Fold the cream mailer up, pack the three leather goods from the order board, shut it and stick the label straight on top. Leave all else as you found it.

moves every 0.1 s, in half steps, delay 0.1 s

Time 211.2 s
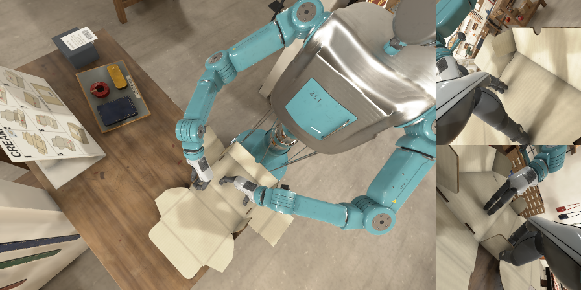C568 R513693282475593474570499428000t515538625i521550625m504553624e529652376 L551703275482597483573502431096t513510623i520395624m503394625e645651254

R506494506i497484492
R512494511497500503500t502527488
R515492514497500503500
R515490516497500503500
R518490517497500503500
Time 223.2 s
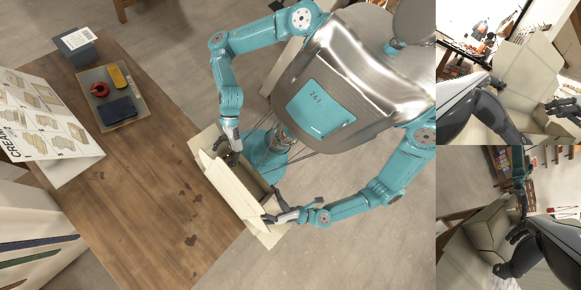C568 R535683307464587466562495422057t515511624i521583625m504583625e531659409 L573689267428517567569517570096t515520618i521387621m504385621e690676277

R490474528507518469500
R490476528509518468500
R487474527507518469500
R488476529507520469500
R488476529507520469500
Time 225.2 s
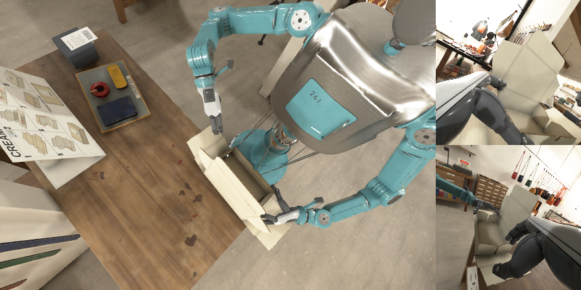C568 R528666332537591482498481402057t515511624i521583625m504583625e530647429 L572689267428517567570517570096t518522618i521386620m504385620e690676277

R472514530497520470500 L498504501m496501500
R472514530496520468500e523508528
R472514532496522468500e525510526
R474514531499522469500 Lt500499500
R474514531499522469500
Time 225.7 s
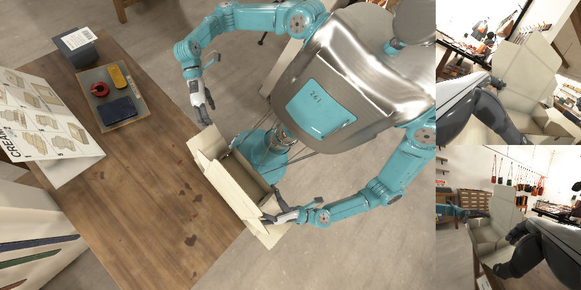C568 R521669340557576469474482405057t515511624i521583625m504583625e536649437 L572689268428517567570517570096t516523618i521386620m504384619e690676276

R474514531497522470500 Lt499498500m496502501
R477520528497520471500
R481530519499516475500
R486538509499510484500
R493544498500504492500 Lt500500499m497503502
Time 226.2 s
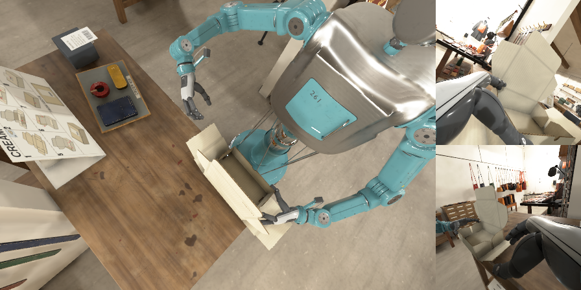C568 R516675346567561458455488411057t515511624i521583625m504583625e541652440 L572688268428517567570517570096t516521618i521386620m504383619e690676276

R497546490499502498500 Lt501500500
R498546488 Lt502500500
R498546488
R498544488 Lt502500500
R500534492
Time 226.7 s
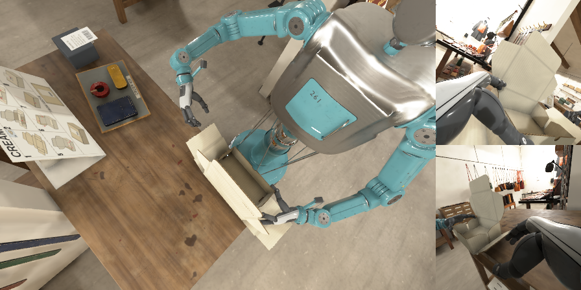C568 R516686343568560457455488412057t515511624i521583625m504583625e543658436 L572689267428517567569517570096t518522617i521386620m504384620e690676276

R501518496 Lt502500500m497503500
Lt502501500
Lm497503500
Lm497503501
Lt500499500
R498500501 Lt499499500
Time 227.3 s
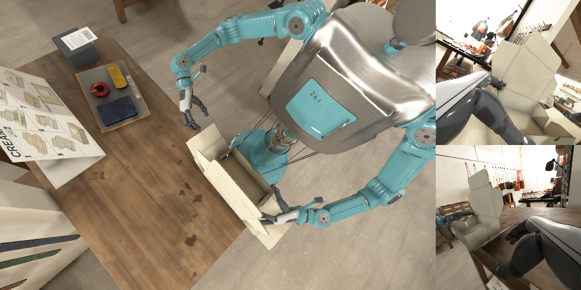C568 R516689342567560457455488412057t515511624i521583625m504583625e544660434 L572689267428517567570517570096t520523617i521385620m504384620e689676276

R499498503
Lt499500500
hold
hold
R506504486
R515506472500498500500
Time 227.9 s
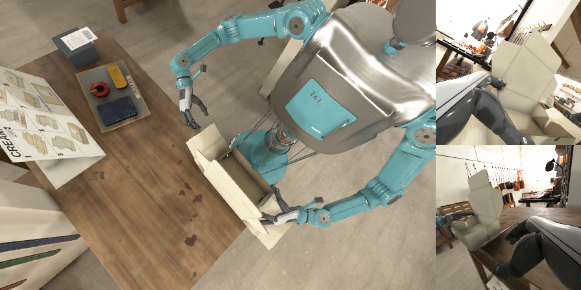C568 R516689343567560457454488412057t515511624i521583625m504583625e544660434 L572689267428517567570517570096t519522617i521385620m504384620e690676276

R520506469
R519500473500498500500
R516488478498494507500
R514476479496488514500
R516468476494484521500 Lt500501500
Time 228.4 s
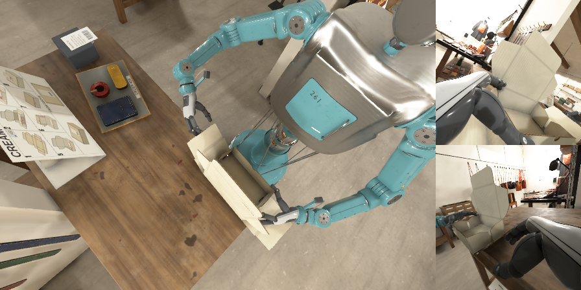C568 R520688336567562459459486410057t515511624i521583625m504583625e543661431 L572689267428517567570517570096t519522617i521385620m504384620e690676276

R516464472493482523500
R521466466491482524500 Lm496504500
R524468463489482524500i501500500 Lt501500500
R527472460487482525500 Lt500499500
R531476457487482525500 Lm496503501
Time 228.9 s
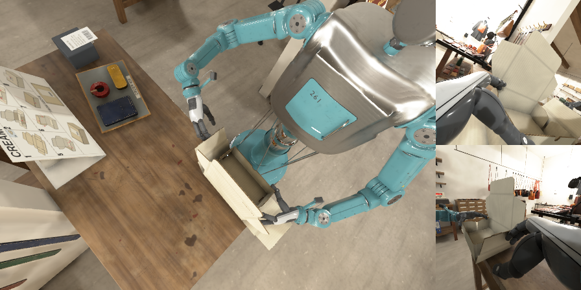C568 R525680327559573464478471407057t515511624i521583625m504583625e539661426 L572689267428517567570517570096t519523617i521385620m504385619e690676276

R533482452484482524500 Lt501500500
R533488452484482522500 Lt500500501
R522496468490488514500 Lm497502501
R507498489495496506500 Lt501499500
Lt500499500
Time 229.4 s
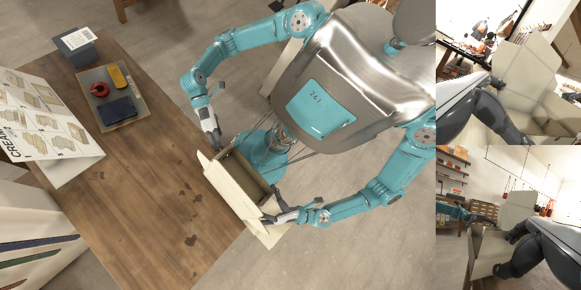C568 R532676317550578463497459409057t515511624i521582625m504583625e539664419 L572689267428517567570517570096t519523618i521385620m504385619e690676276

Lt499499500m497502501
Lt499499500
R501502497501498502500
R505504490495494506500
R509504481489490512500
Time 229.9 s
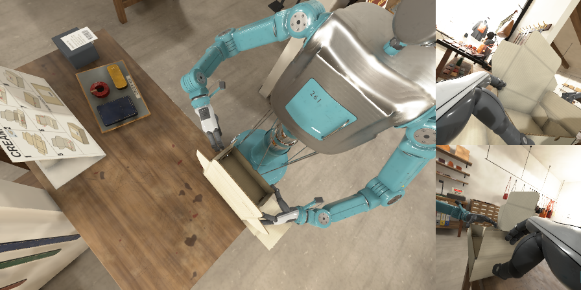C568 R532676317550578463497459409057t515511624i521582625m504583625e539664418 L572689267428517567570517570096t518522617i521385620m504384620e690676276

R509504476486486515500
R509504476484486517500i500501500 Lt501500500
R511506480486488515500
R509508482486488510500i500503501 Lt501501500m497503501
R509508482486488510500
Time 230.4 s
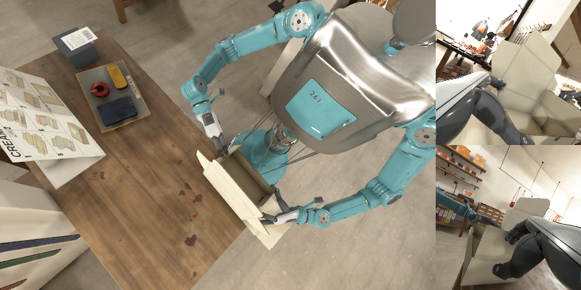C568 R534678312544580458513449415056t515511624i521581625m504583625e540667413 L572689267428517567570517570096t519521617i521385620m504384620e690676276

R509510482486488510500
R510516478484484515500 Lt499500500
R511520474483480520500i500503500
R509518476488480521500
R507514481494484521500i500503499
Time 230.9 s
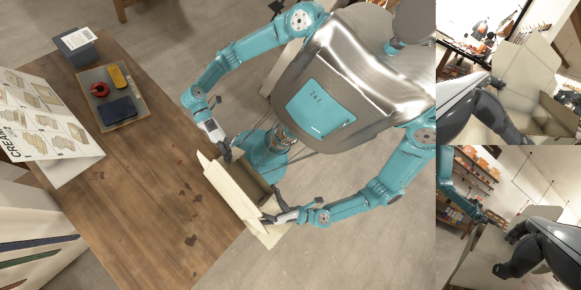C568 R537681306540579453534440428057t515511624i521582626m504583625e541670404 L572689267428517567570517570096t518522617i521385620m504384620e690676276

R505512484498486520500
R504512484500486521500
R505516484506486525500i500499500 Lt500499501
R508518485512488532500m499502500
R507518489511494530500i500498500
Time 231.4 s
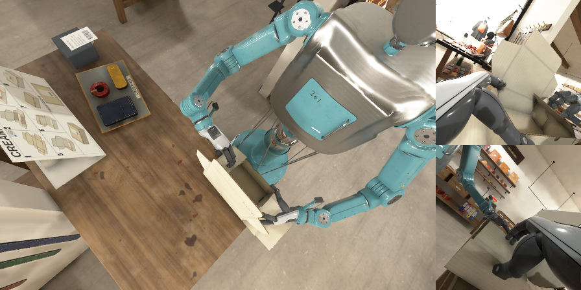C568 R538685302528586458555449433057t515511624i521584625m505582625e538667398 L572689267428517567570517570096t518523617i521385620m504384620e690676276

R504514492509496522500
R503514495510498518500
R501512496510498518500
Lt500498500
R499504498m500499500 Lt499498500m496503501
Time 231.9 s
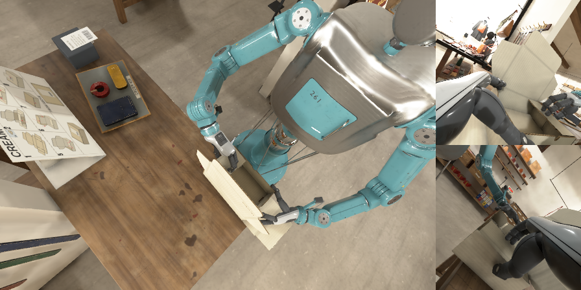C568 R538689301512593466565467432058t515511624i521583625m504583625e536666397 L572689267428517567570517570096t518523618i521385620m504384620e690676276

R500502500501500502500
hold
Lt500500501
R500504500501500502500t500503500i500496500m500498500 Lt501500500
R504508499508502512500t500509500i500491500m500492500 Lt500499500
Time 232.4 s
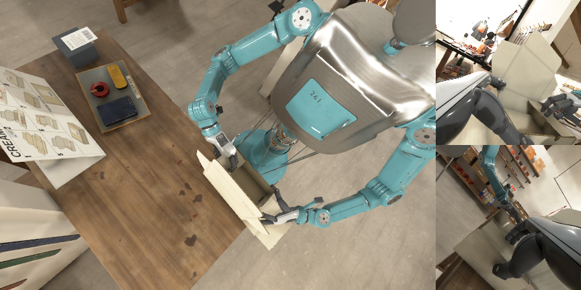C568 R538689301511594467566468432057t515511624i521583625m504583625e536665397 L572688267428517567570517570096t518522618i521385620m504384620e690676276

R506514500515504521500t500512500i500488500m500488500 Lt500499500
R504516499520504523500t501500500i500492500m500493500
R502516499521504521500t502505500i500499500m500502500
R501518497518504517500i500502500m500505500
R498518501514504512500t501509500i500498500m501500500
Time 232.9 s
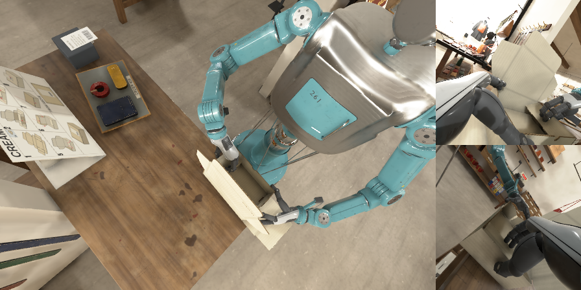C568 R538692302494598481567490426044t515516624i521576625m504575625e534663394 L572689267428517567570517570096t518522618i521385620m504384620e690676276

R496516501511504509500i500496500
R496516501509502508500t500505499i500495499 Lt501500500
R496516501506502506500t500505499i500494499m500497499 Lm497503501
R497518503505500503500 Lt501501500
R498518501505500503500
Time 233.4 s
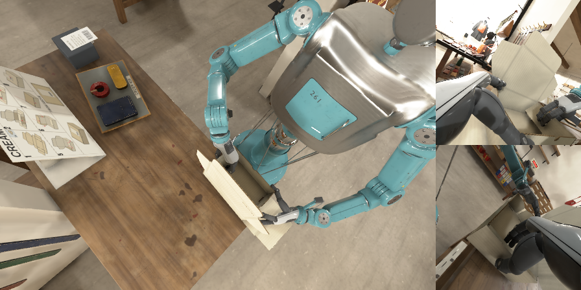C568 R537696303486598489565501424035t515522624i521572625m505573625e534663393 L572689267428517567570517570096t518522618i521385620m504384620e690676276

R498518501t500503500m500499500
R498518501503502503500t500503500i500498500m500499500
R500518500503502503500t500504499i500497500m500498500
R499514498503500501500t500505499i500496500m500497500
R499510498t500506499i500495499m500497500 Lt500499501
